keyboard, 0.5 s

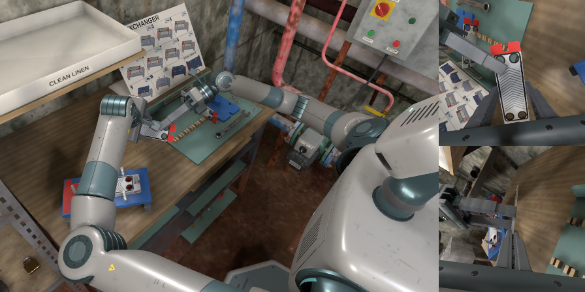R -114 726 700, -74 44 -50, 10 82 57, 2. L -168 728 690, 10 82 57, -15 58 -80, 59. Base. Camera 848, 8 75 65, 99 -11 0

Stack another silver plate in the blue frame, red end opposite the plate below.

R> d1 z18 L> x6
